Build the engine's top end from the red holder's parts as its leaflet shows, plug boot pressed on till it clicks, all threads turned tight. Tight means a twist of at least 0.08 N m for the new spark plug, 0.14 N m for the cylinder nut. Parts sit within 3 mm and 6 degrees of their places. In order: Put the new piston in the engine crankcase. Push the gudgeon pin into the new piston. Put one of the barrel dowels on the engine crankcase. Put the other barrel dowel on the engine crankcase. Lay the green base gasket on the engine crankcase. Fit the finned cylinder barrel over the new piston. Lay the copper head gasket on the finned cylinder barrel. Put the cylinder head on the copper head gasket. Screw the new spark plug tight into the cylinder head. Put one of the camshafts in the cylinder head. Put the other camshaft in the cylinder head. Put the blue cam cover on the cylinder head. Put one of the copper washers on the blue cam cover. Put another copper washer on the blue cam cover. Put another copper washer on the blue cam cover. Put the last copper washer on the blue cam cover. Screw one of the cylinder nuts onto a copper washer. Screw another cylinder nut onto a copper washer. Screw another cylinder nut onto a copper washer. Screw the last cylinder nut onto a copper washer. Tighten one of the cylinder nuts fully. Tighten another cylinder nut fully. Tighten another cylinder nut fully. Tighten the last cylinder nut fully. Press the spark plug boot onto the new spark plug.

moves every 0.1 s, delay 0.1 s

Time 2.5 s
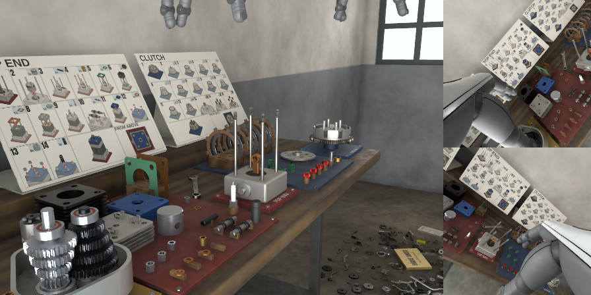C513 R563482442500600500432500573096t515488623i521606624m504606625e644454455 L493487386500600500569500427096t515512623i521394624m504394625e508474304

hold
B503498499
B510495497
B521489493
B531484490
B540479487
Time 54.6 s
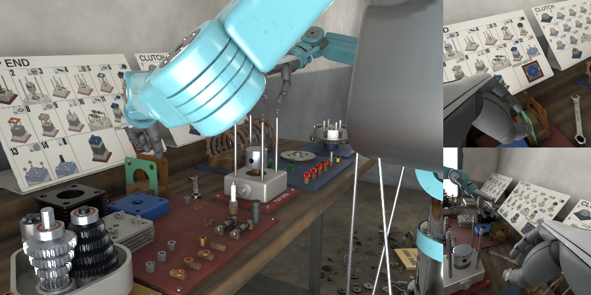C513 R531529524486586451402481495021t515529625i521565625m504565625e618503510 L455552464522587545572516433012t515472624i515434625m506456575e491503361

L458528496495502499500
L461530497496503499500
L465528497496503499500
L471524498497502499500
L477519498497501500500
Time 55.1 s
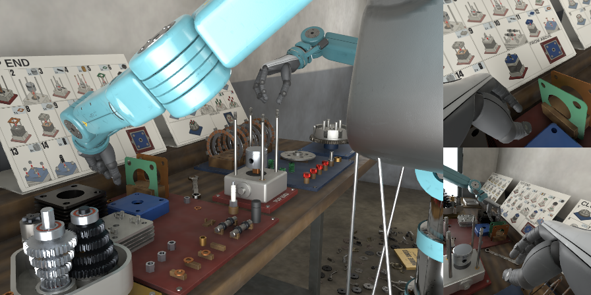C513 R531529524486586451402481495021t515529625i521565625m504565625e618503510 L435566462527589538570509429011t515472624i515434625m506456575e486503378

L485513498498501500500
L493506499
hold
hold
hold
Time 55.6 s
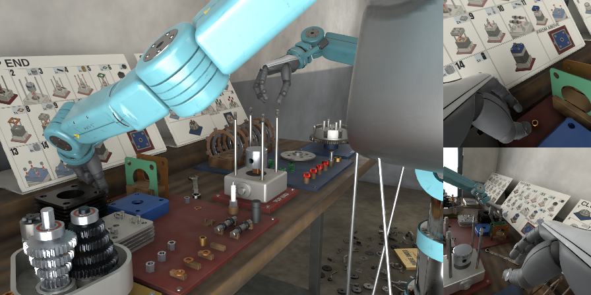C513 R531529524486586451402481495021t515529625i521565625m504565625e618503510 L431569462527589536569508428011t515472624i515434625m506456575e486504384

R500499500
Re500504502 L500499500e499504495
Re501509503 Le497507491
Re501513504 Le496509489
Re501514505 Le495509488
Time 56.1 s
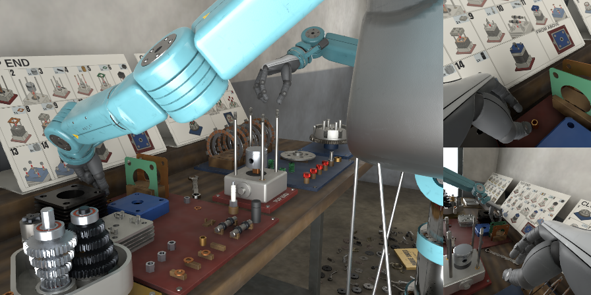C513 R531529524486586451402482495021t515529625i521565625m504565625e618506511 L431569462527589536569508428011t515472624i515434625m506456575e485506381

Re500515506 Le494510488
Re500515506 Le494509489
R500500500e500513505 L500500500e495508491
Re500509504 Le497506494
R500500500 L500501500
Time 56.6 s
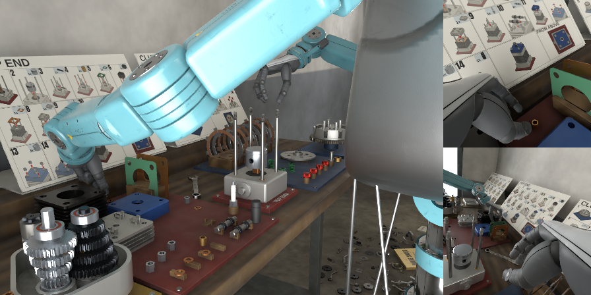C513 R531529524486586451402481495021t515529625i521565625m504565625e618513514 L431569462527589536569508428011t515472624i515434625m506456575e482511376

hold
hold
L500500500
hold
hold
L500503501499506500500
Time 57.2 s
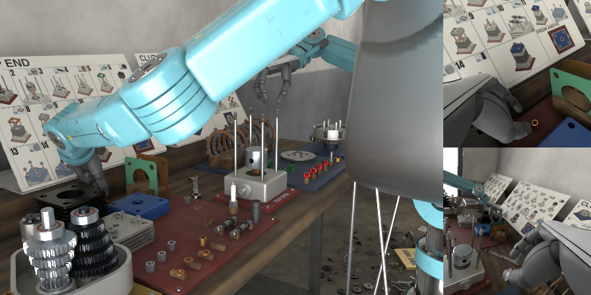C513 R531529524486586451402481495021t515529625i521565625m504565625e618513514 L431569462527589536569508428011t515472624i515434625m506456575e482511376

L501506503499512500500
L501506505500515500500
L501507505500514500500
L503510505500511500500
L505513506500507500500
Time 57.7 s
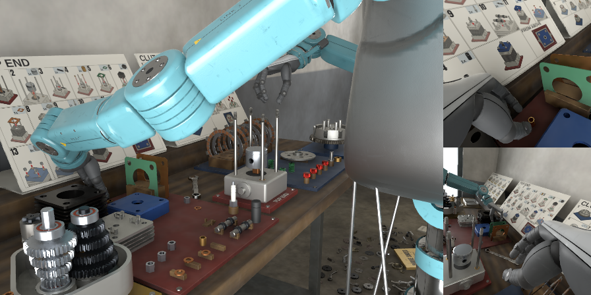C513 R531529524486586451402481495021t515529625i521565625m504565625e618513514 L432573463535590528551507414011t515472624i515434625m506456575e481512388

L505514505500504500500
L505513504
L503508502
hold
hold
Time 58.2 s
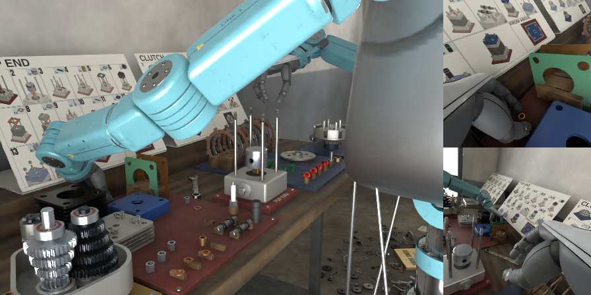C513 R531529524486586451402481495021t515529625i521565625m504565625e618513514 L434578465536589527547507412011t515471624i515434625m506456575e482513393

L500501500
hold
Lt500501500
L500502500
Lt500501501
Lt499501501
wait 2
Lt499495500i500504500
hold
Lt499494500i500504500
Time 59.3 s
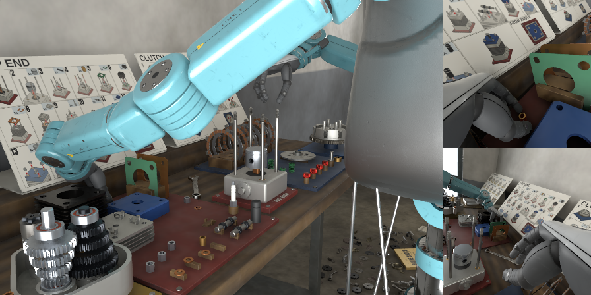C513 R531529524486586451402481495021t515529625i521565625m504565625e618513514 L434578465536590527547507412008t516469625i515437626m506457575e482513393

L500502501t499494499i500505500
Lt499494499i500505500
Lt499494499i501505500
Lt499500500i500502500
Lt499497499i501505498m500500498
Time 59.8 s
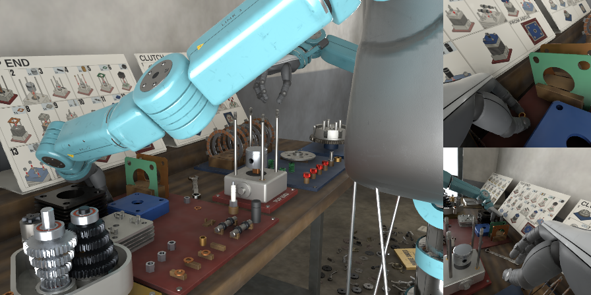C513 R531529524486586451402481495021t515529625i521565625m504565625e618513514 L434578465536590527547507412001t516464625i516441626m506457575e482513394

Lm501500497
Lt499495499i501506499
Li500505499m500500497
Lm500500497
Lm500500497
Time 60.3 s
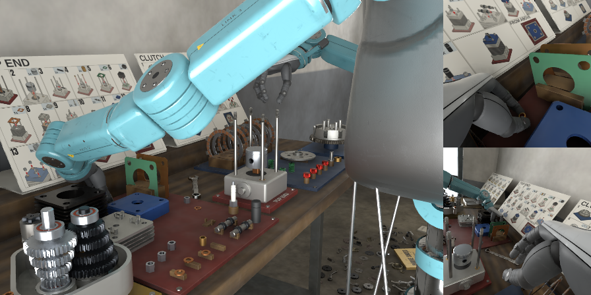C513 R531529524486586451402481495021t515529625i521565625m504565625e618513514 L434578465536590527547507412000t516464625i516442626m506456570e482513394

L500495500
L500483500500502500500
L502469501500505501500
L507460503500509500500
L515457506500512500500
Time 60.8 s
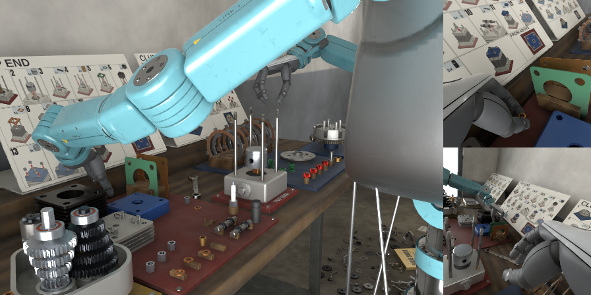C513 R531529524486586451402481495021t515529625i521565625m504565625e618513514 L436567466537590524541507409000t515465625i516442626m507456569e480510388

L524459511501513500500
L533464513500513499500
L538468515500512499500e495492492
L540470516500512499500t501495499
L541471516500512499500
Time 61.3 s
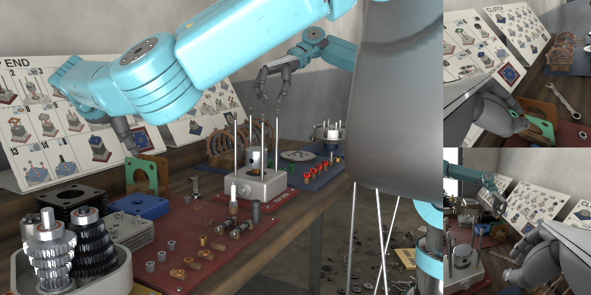C513 R531529524486586451402481495021t515529625i521565625m504565625e618513514 L453547472541590515519507402000t515465625i516442626m507456569e477506383

L541471516501512500500
L541471517501513500500
L541471517500513499500
L541472517500512499500
L542474517500512499500
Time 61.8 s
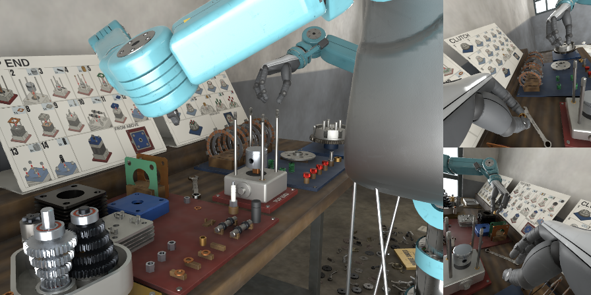C513 R531529524486586451402481495021t515529625i521565625m504565625e618513514 L476532481544590505496507400000t516465625i516442626m507456569e476504389

L544478517500513499500
L546484518500513499500
L548493519500512500500
L547500518500512500500
L544503517500511500500
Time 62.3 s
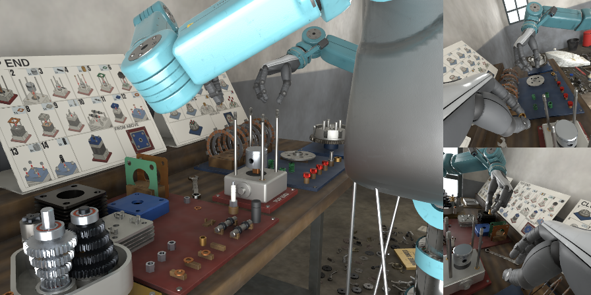C513 R531529524486586451402481495021t515529625i521565625m504565625e618513514 L501525490544590494473507404000t516465625i516442626m507456569e478506403

L537505515500509499500
L529505512501507499500
L519503507501505500500
L509501503
hold
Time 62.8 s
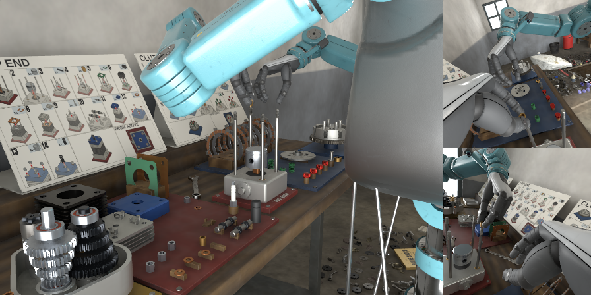C513 R531529524486586451402481495021t515529625i521565625m504565625e618513514 L514527495543590490462508408000t516465625i516442626m507456569e482508411

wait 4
L499499500
hold
hold
hold
L500501500499500499500
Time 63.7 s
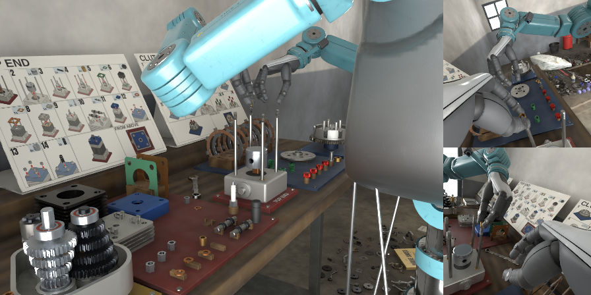C513 R531529524486586451402481495021t515529625i521565625m504565625e618513514 L514527495543590490462508408000t516465625i516442626m507456569e482508411

L500503500498500498500
L500504500498500498500
L500504500
L500505500
L500505500
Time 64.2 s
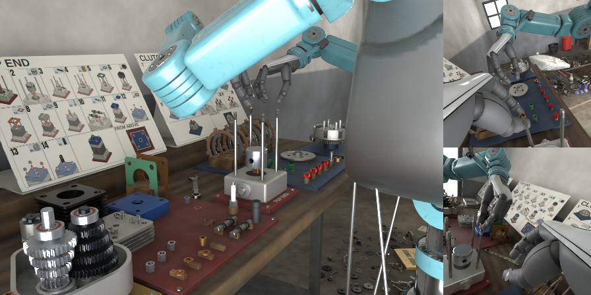C513 R531529524486586451402481495021t515529625i521565625m504565625e618513514 L514529495545588488462506408000t516465625i516442626m507456569e482509411

L500504500
L500504500
L501504500
hold
L500500500
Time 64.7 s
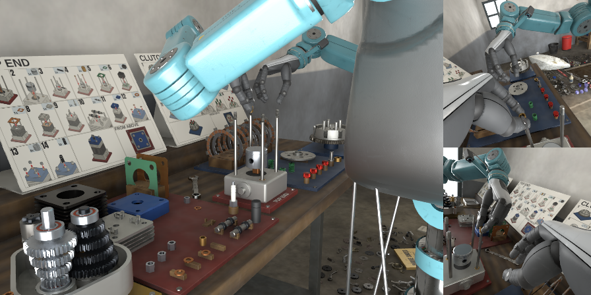C513 R531529524486586451402481495021t515529625i521565625m504565625e618513514 L514531495545588488462506408000t516465625i516442626m507456569e483510411

hold
hold
Lt501494498i500504499
L500501500t502493498m500500499
L500503500
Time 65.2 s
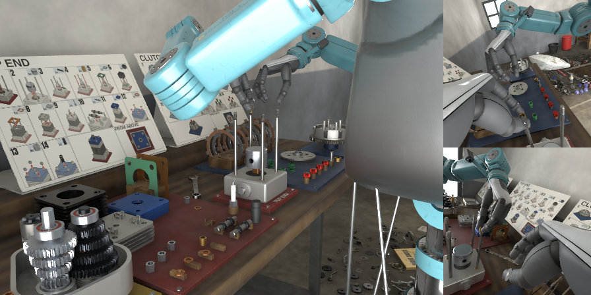C513 R531529524486586451402481495021t515529625i521565625m504565625e618513514 L514531495545588488462507408000t517464625i516442626m507456569e483510411

L500506500t501494498i501505498
L500512500t500494498m500500499
L500518500
L500527500
L500534500
